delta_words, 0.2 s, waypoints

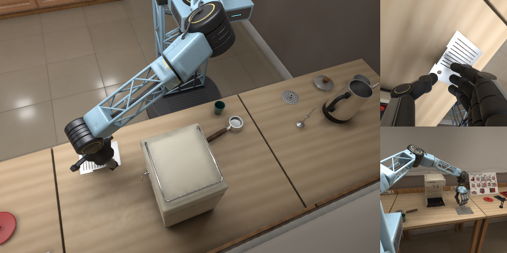R -278 885 371, -6 98 19, -73 -17 66, 26, tips 0 -26 175, 30 24 178, 0 23 178, -30 23 178. Base. Camera 958, 5 86 51, 100 -6 0

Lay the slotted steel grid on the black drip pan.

R left 15 up 6 near 21 cw 16 tipleft 3 open 1t500500500i500500501m500500500r500500500 B500500500
